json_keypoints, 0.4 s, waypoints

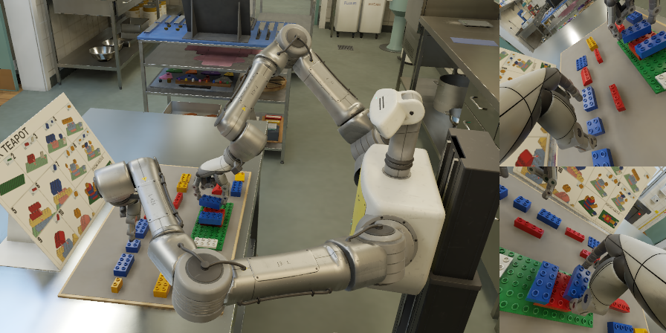R 542 -81 918, 1 0 -100, 99 -15 1, 39, tips 12 13 134, 17 87 135, 7 48 68, -11 47 60. L 697 106 930, 0 0 -100, -27 96 0, 46, tips 12 -8 134, 16 -94 135, 7 -47 80, -11 -43 71. Base. Camera 242 1046 1702, 14 -85 -50, -98 -18 3
{"right": {"points": [541.0, -80.4, 1038.2, 512.7, -76.4, 918.1, 570.7, -85.1, 918.4], "thumb": [12.4, 12.6, 133.8], "index": [16.8, 86.8, 135.5], "middle": [6.6, 48.2, 67.8], "ring": [-10.6, 47.0, 60.0]}, "left": {"points": [697.1, 106.4, 1050.0, 687.8, 137.8, 929.9, 705.3, 74.0, 930.0], "thumb": [11.7, -8.2, 133.8], "index": [15.9, -93.8, 135.2], "middle": [6.9, -47.2, 80.1], "ring": [-10.8, -43.4, 71.2]}, "base": [0.0, 0.0, 0.000]}

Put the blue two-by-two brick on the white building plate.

{"right": {"points": [528.8, -59.4, 1030.0, 507.8, -60.0, 909.9, 551.4, -57.2, 910.2], "thumb": [13.4, 30.1, 131.9], "index": [18.2, 68.9, 133.3], "middle": [6.6, 47.8, 68.2], "ring": [-10.6, 46.3, 60.1]}, "left": {"points": [705.4, 113.1, 1024.1, 701.8, 145.0, 903.8, 709.2, 79.5, 904.3], "thumb": [12.1, -8.3, 133.7], "index": [15.9, -93.9, 135.2], "middle": [6.9, -47.2, 80.3], "ring": [-10.8, -43.3, 71.1]}}
